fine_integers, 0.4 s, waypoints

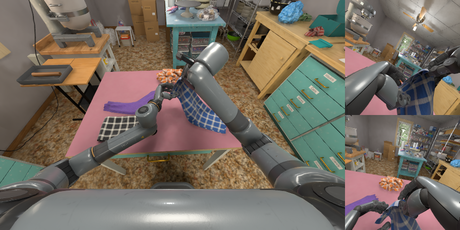R 583 -53 354, 16 38 -91, 97 -25 7, 0, tips 17 45 120, 25 59 124, 6 59 124, -13 54 121. L 577 -10 281, 47 -82 -32, -88 -45 -16, 33, tips 17 -22 123, 26 -71 125, 6 -72 125, -15 -71 121. Base. Head 0 54. Camera 123 0 695, 58 0 -81, 0 -100 0
58296,-5270,35392,-22725,-17852,-5460,0,1711,4472,11987,2459,5893,12391,560,5892,12361,-1322,5427,12095,57673,-989,28076,18174,-12589,14394,3286,1660,-2191,12329,2571,-7099,12484,560,-7156,12491,-1476,-7133,12090,0,0,0,-8,9493

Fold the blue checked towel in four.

58248,-5249,35441,-22720,-17855,-5465,68,2138,6731,10791,2355,4143,11660,560,5025,11969,-1330,5419,12096,57777,-1295,27960,18086,-12666,14332,3127,1660,-2282,12329,2571,-6999,12484,560,-7148,12494,-1476,-6832,12090,0,-2,3,-8,9472
